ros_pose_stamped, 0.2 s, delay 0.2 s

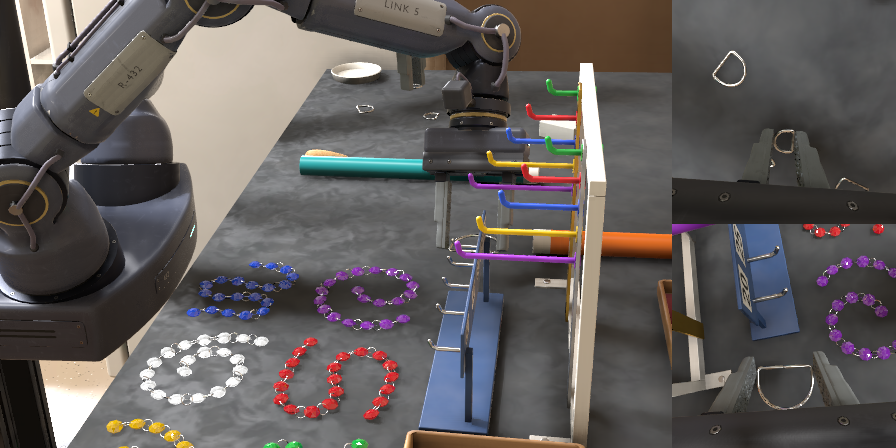R 581 -225 900, -4 -51 -86, -98 19 -6, 55. L 490 367 896, 5 -1 -100, 60 80 2, 20. Camera 564 -1212 1395, -12 89 -43, 99 11 -5
right_pose: {position: {x: 0.5808, y: -0.2255, z: 0.9003}, orientation: {x: 0.607, y: -0.750, z: 0.189, w: 0.182}}
right_gripper: {position: 0.0549}
left_pose: {position: {x: 0.4904, y: 0.3671, z: 0.8957}, orientation: {x: 0.315, y: 0.949, z: 0.002, w: 0.024}}
left_gripper: {position: 0.0199}

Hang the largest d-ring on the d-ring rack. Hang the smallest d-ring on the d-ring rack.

right_pose: {position: {x: 0.5589, y: -0.2222, z: 0.9701}, orientation: {x: 0.506, y: -0.834, z: 0.201, w: 0.090}}
right_gripper: {position: 0.0488}
left_pose: {position: {x: 0.4876, y: 0.2557, z: 0.9165}, orientation: {x: 0.289, y: 0.952, z: -0.001, w: 0.102}}
left_gripper: {position: 0.0120}
